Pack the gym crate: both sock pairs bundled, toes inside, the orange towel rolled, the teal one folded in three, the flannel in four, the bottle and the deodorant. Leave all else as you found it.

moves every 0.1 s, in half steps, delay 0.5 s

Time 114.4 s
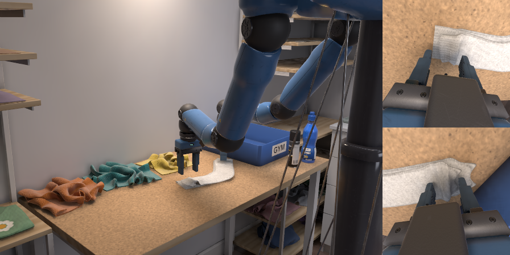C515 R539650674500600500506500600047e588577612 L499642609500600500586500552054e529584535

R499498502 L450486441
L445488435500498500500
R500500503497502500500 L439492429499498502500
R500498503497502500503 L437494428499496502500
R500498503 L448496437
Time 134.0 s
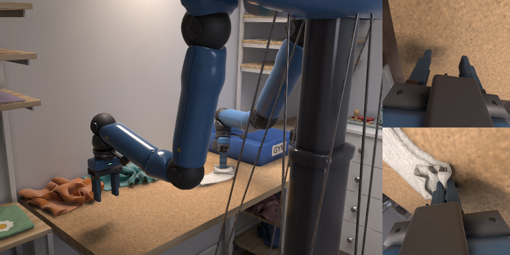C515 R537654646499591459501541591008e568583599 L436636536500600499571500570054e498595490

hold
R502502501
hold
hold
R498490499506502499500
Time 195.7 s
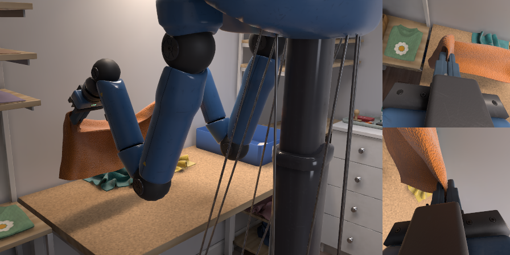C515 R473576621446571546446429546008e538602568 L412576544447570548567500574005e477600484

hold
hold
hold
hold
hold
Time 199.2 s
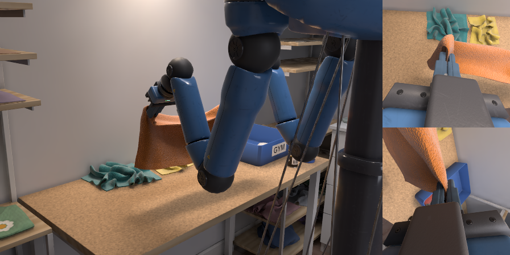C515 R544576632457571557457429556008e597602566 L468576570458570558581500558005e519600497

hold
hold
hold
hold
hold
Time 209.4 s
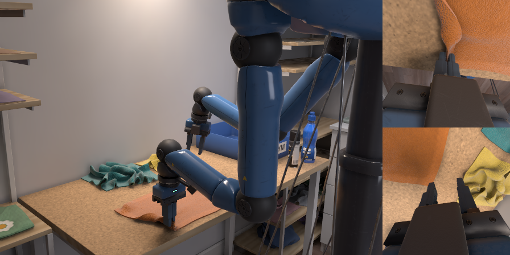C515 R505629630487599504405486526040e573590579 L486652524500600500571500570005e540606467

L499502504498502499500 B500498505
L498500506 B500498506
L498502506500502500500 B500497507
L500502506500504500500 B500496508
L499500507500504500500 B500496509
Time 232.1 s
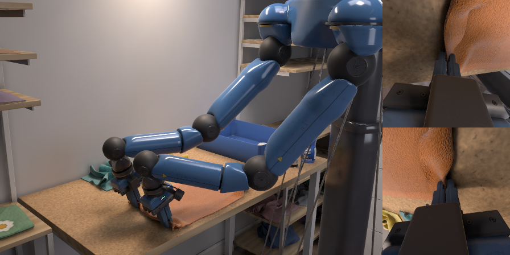C515 R456654560525594524433535434006e514589577 L484654527524594524566466567007e549601503

R491502491495500505500 L491500493495502505500
R483500481488500512500 L482498483488502510500
R475498476481500519500 L477494478483500518500
R475496476478500523490 L477492478478500523500
R482492483476498527500 L484492483476500525500
R491488493474498526500 L491490493474500524500
R498486498474500524500 L498488498474500524500
R500486500476500525500 L502486502476500525490
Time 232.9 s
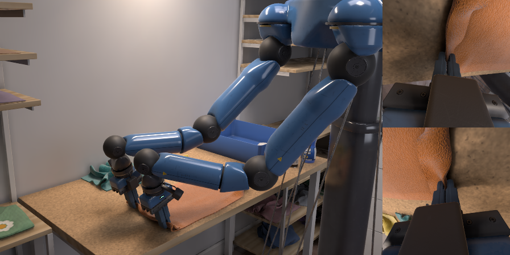C515 R454654558520596519432527432006e515590577 L482653525519596519568473568006e549601504

R506488503476500525500 L507486507476500525500
R509486507474500524500 L511486510476500525500
R512486514474500524500 L516486515476500525500
R516486517476500525500 L519486519476500525500
R518490517476500525500 L519490521474500524500
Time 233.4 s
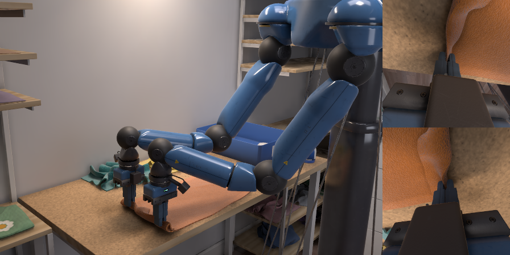C515 R450651555497600497430495429005e525600584 L479651522497600497571505570006e556605507

R516496515474500524500 L519496519474500524500
R514502514474500524500 L518500517476500525500
R514504514476500525500 L516506517476500525500
R514508512476500525500 L516510517476500525500
R514512512476500525500 L518512517476500523500
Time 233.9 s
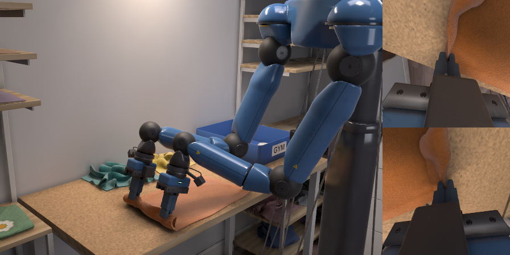C515 R453647557476594477434467433005e542610593 L482647525476594477567533566005e568610510

R510512512481500519500 L514510512481500519500
R509510509486500514500 L509508509486500514500
L503506505493500507500
R500502500497500504500
hold
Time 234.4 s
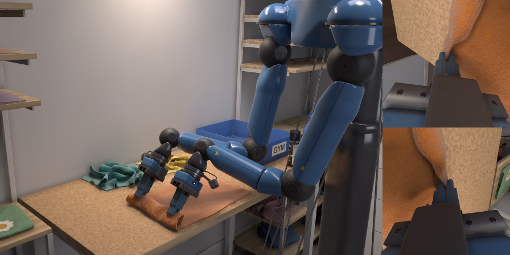C515 R457648562455577454446436446005e560616600 L487648531455577454554564554005e578613512

hold
hold
hold
R502502502 L504500503498500502500
R504502503 L506502503
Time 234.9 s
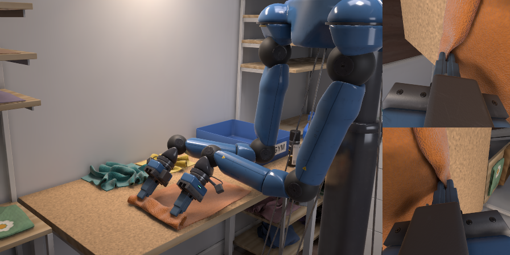C515 R459650563448568448452426452005e569617601 L489650533448568448549573548005e581613513

R505502505498500502500 L506504503498500502500
R505502505 L505504505
R505504505 L505502505498500502500
R505504505 L504502503
R504502503 L502502500500500502500
hold
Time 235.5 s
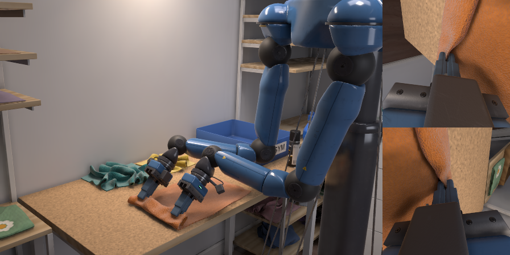C515 R459650564448568448452426452005e569617602 L490650533448568448548574548005e581614513

hold
hold
hold
hold
hold
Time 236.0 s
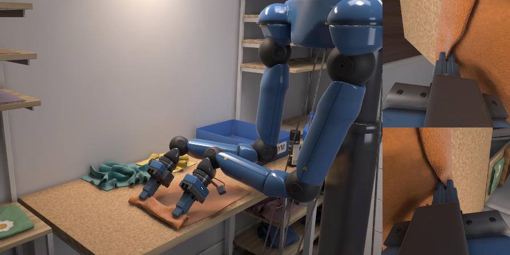C515 R460651565447567447453426453005e571617602 L491651534447567447547574547005e582614513

hold
hold
R502498500500500500510 L502498502500500500510
R502498502500502498512 L502496502500500500512
R502498502 L502496502
R502496502500500500521 L502496502502500498521
R504496503 L502496502
R504498503502500498500 L502498502
R502498500 L502498502
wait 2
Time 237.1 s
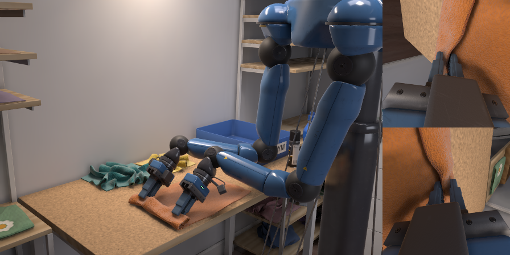C515 R461651565448568448452426453024e571617602 L491650534448567448548574547021e582614513

hold
R507492507 L509494507502500498500
R512484514503498496504 L516486515505500497504
R516478517507498495500 L518478517505500495500
R514474516509500493507 L518476515507500491507
R507474507514500486500 L509476509514500486500
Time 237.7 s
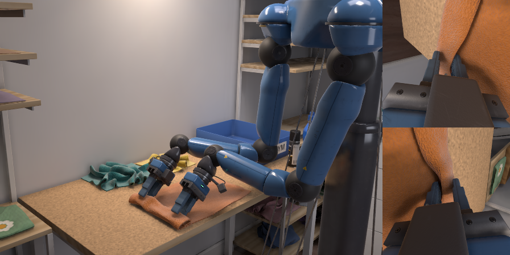C515 R461650565448568449451427452026e571617602 L491650535448568448548573548026e582614513

R500476500519500479503 L500476502521500479503
R495480495522500477500 L493478495524500477500
R489482490524500477503 L489482490524500477503
R490488488524498475500 L490490488522500477500
R488494488524500475500 L490494488522498477500
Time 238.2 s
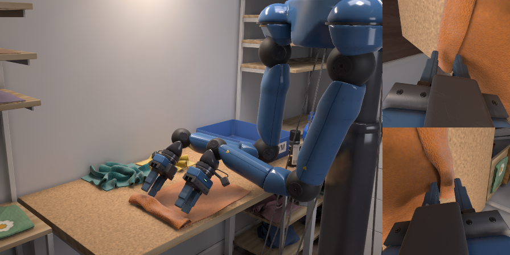C515 R464646569451572451449431449033e572617602 L495646538451572451551569551033e582614513

R486500486524500477500 L486500486522498475500
R482502483524500477504 L483504481524500475504
R479504479522500477500 L479504479524500477500
R478504474522500477500 L477504476521500479500
R479504479519500481500 L479504479517500482500
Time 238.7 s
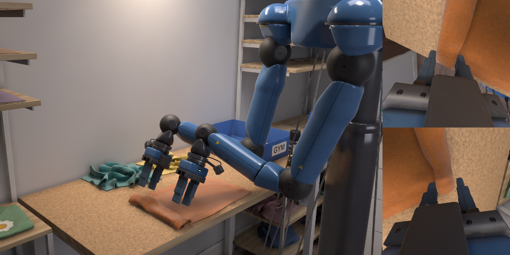C515 R463641567468589468437455437039e556615599 L493641537468589468563545563039e576612513

R484502485514500488500 L484504483512500488500
R493500493 L493500493507500493500
R498498498500500498500
R502498500
L500500500
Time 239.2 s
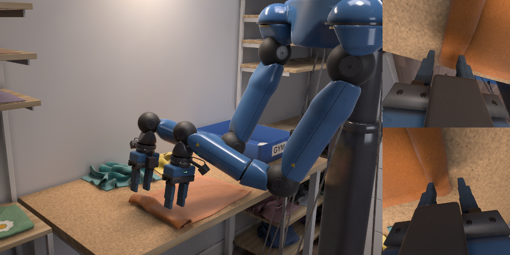C515 R458642562489599489430484430043e537608591 L488642532489599489570516570043e565609511

hold
R502504502505500497500 L500504500505500497500
R505508505509500493500 L504506503509500491500
R507512505514500488500 L505512505512500488500
R509518507517500484500 L505518507517500484500
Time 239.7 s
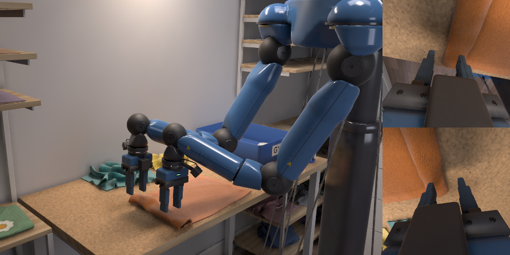C515 R455642560495600495429493429043e531605588 L486642530495600495570507571043e562607509

R509522507519500483500 L505522507519500483500
R509524507519500483500 L505526505517500482500
R505528505514500486500 L506530503514500488500
R504532503507500491500 L504530503509500493500
R502528502 L502526502
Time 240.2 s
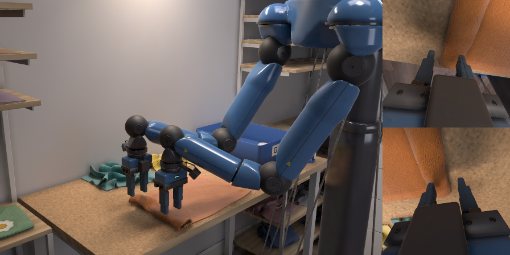C515 R456644561501600501429501429043e529603586 L487644530501600501571499571043e560607509

R502520502 L500520500500500498500
R500512500 L500512500
R500506500
hold
hold
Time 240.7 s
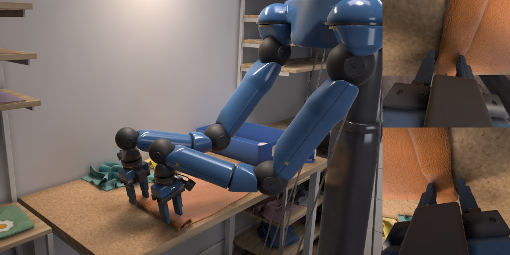C515 R458651562514598515431521431043e524599583 L488651531514598515569480569043e557606506

R502502500502498498494 L500500500502500498494
R502502500505500497488 L502498500505500497489
R500504500505500495500 L502500500505500495500
R500504502505500495488 L500500500505500495485
R500504500503500494500 L500500500505500497500
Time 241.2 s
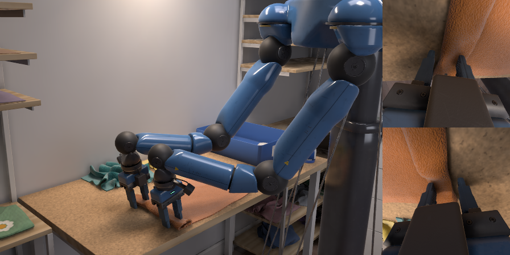C515 R458654563515598515431521431043e524599583 L488654531515598515569479569043e557605506

R500504500503500494494 L500502502505500495494
R500504500505500497500 L500502502505500495500
R500504500505500497494 L500500502505500495495
R502504502505500495500 L502502500505500495500
R502506502505500495492 L502502500505500495493
